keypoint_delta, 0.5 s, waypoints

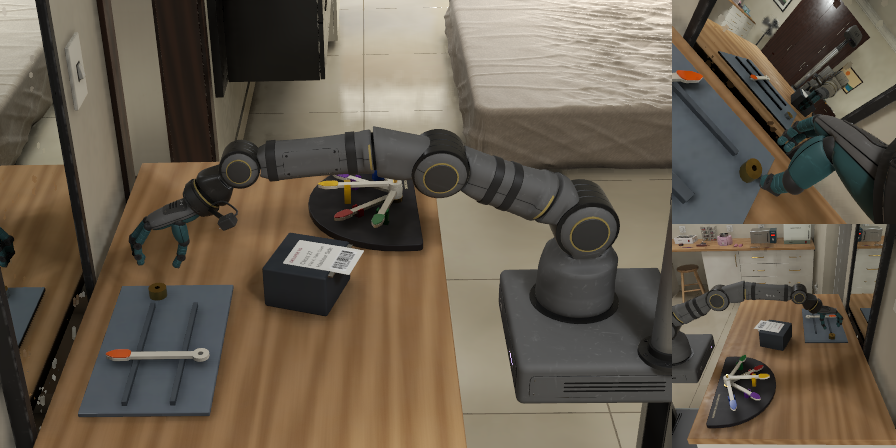R -318 936 1502, -22 97 -2, -97 -22 -7, 44, tips 13 11 105, 20 68 105, 5 67 105. Base. Camera 1852, -2 50 86, 100 3 0

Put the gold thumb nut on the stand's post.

R491508492496499500504501501t500501500i500499500m500499500 B500500500
